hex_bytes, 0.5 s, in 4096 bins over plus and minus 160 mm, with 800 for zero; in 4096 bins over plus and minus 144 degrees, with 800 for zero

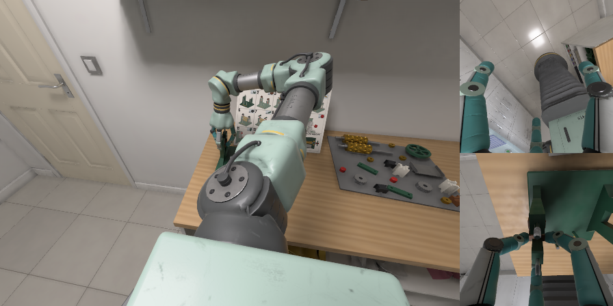R -32 470 573, -2 100 -9, 74 -4 -67, 27, tips 0 -21 146, 19 12 147, -17 10 146. L -425 150 -23, 0 100 0, 18 0 98, 142, tips 0 82 147, 71 -41 147, -71 -41 147. Base. Head -80 42. Camera 583, 0 67 74, 100 0 0

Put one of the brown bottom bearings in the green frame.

8107FB97C818826800EB4800800800800800800800800800800800800800800800000800800800800800800800800800800800800800800
